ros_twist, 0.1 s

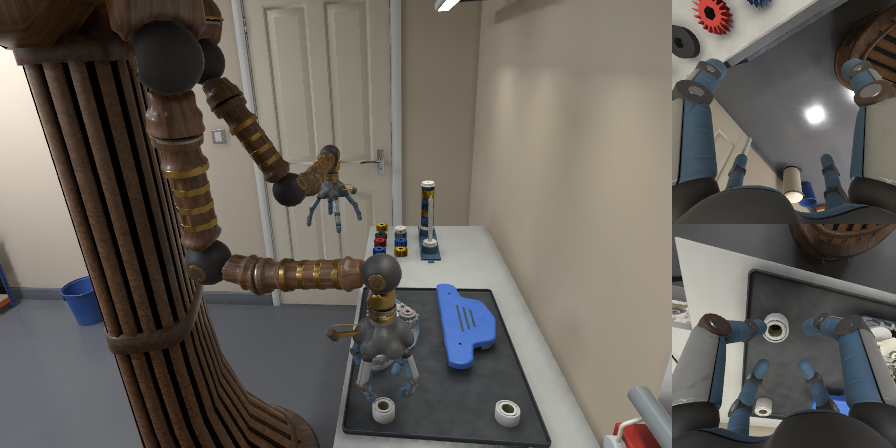R 442 -363 87, 0 1 -100, 77 64 1, 75, tips 0 -47 179, 48 0 179, 0 47 179, -47 0 179. L 480 552 143, 0 0 -100, 0 -100 0, 195, tips 0 110 179, 110 0 179, 0 -110 179, -110 0 179. Base. Camera 252 -1084 775, 13 92 -37, 98 -17 -6

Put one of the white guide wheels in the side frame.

right_twist: {linear: {x: -0.012, y: -0.022, z: -0.056}, angular: {x: 0.00, y: 0.00, z: 0.00}}
right_gripper: {position: 0.075}
right_thumb: {thumb_x: 0.000, thumb_y: 0.000, thumb_z: 0.000}
right_index: {index_x: 0.000, index_y: 0.000, index_z: 0.000}
right_middle: {middle_x: 0.000, middle_y: 0.000, middle_z: 0.000}
right_ring: {ring_x: 0.000, ring_y: 0.000, ring_z: 0.000}
left_twist: {linear: {x: 0.000, y: 0.000, z: 0.000}, angular: {x: 0.00, y: 0.00, z: 0.00}}
left_gripper: {position: 0.195}
left_thumb: {thumb_x: 0.000, thumb_y: 0.000, thumb_z: 0.000}
left_index: {index_x: 0.000, index_y: 0.000, index_z: 0.000}
left_middle: {middle_x: 0.000, middle_y: 0.000, middle_z: 0.000}
left_ring: {ring_x: 0.000, ring_y: 0.000, ring_z: 0.000}
cmd_vel: {linear: {x: 0.000, y: 0.000}, angular: {z: 0.00}}
